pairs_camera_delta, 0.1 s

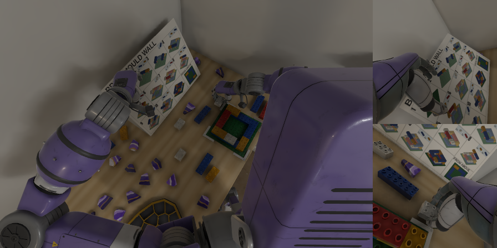R 162 -118 825, 2 35 94, -83 -51 21, 25, tips 15 25 124, 23 65 125, 6 66 125, -10 40 61. L -160 -109 570, 0 10 99, 10 99 -10, 71, tips 15 -4 124, 24 -90 125, 6 -90 126, -10 -40 66. Base. Camera 769, -2 -35 -94

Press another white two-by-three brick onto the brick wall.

R: position x=-3 y=-16 z=-38 rotation rx=-0.2 ry=+1.4 rz=+3.0 grip=-15 thumb thumb_x=+4 thumb_y=+36 thumb_z=-15 index index_x=-2 index_y=-19 index_z=-7 middle middle_x=+0 middle_y=-16 middle_z=-6 ring ring_x=+0 ring_y=+0 ring_z=-2 | L: position x=+0 y=+0 z=+0 grip=+1 thumb thumb_x=+0 thumb_y=+0 thumb_z=+0 index index_x=+0 index_y=+0 index_z=+0 middle middle_x=+0 middle_y=-1 middle_z=+0 ring ring_x=+0 ring_y=+0 ring_z=+0 | base forward=+0 left=+0 turn_left=+0.0
